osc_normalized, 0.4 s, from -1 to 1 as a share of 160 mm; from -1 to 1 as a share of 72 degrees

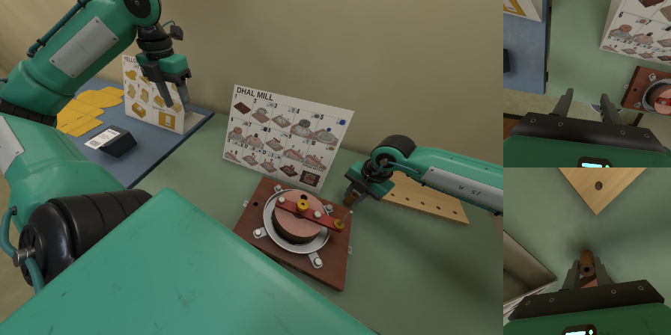R 551 -78 47, 0 0 -100, -34 -94 0, 27. L 368 460 300, 0 0 -100, 17 -99 0, 53. Base. Camera 118 45 546, 54 36 -76, 56 -83 0

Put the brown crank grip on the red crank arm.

[-0.089, 0.010, 0.263, 0.000, 0.000, 0.000, 1.00, 0.000, 0.000, 0.000, 0.000, 0.000, 0.000, 0.03, 0.000, 0.000, 0.000]
